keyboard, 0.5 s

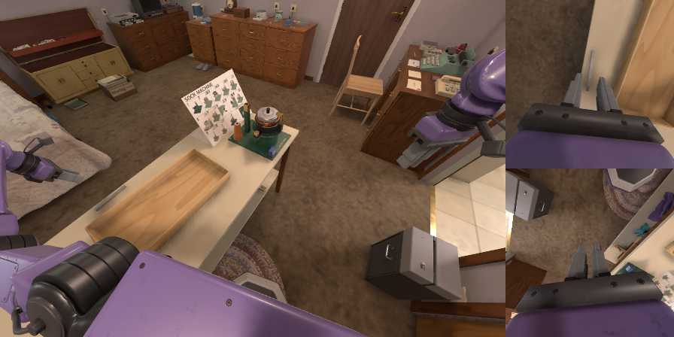R 397 327 279, 0 100 0, -99 0 -16, 14. L -685 534 375, 18 94 29, 86 0 -52, 29. Base. Head 18 52. Camera 1477, 0 79 61, 100 0 0

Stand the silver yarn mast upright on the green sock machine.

L> d1 f96 w1
